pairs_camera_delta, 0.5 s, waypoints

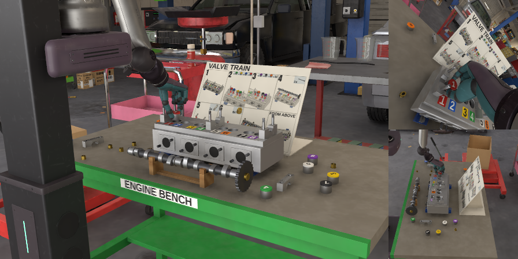R -63 -55 1543, 18 94 30, 58 -34 74, 14, tips 14 27 124, 15 68 125, 6 45 63, -10 43 56, -22 42 51. Base. Camera 499, -3 -96 -27

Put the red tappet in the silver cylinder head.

position x=+1 y=+11 z=+3 grip=-14 thumb thumb_x=+2 thumb_y=+10 thumb_z=-3 index index_x=+2 index_y=-11 index_z=-3 middle middle_x=+0 middle_y=+0 middle_z=+1 ring ring_x=+0 ring_y=+0 ring_z=+0 little little_x=+0 little_y=+0 little_z=+0 | base forward=+0 left=+0 turn_left=+0.0
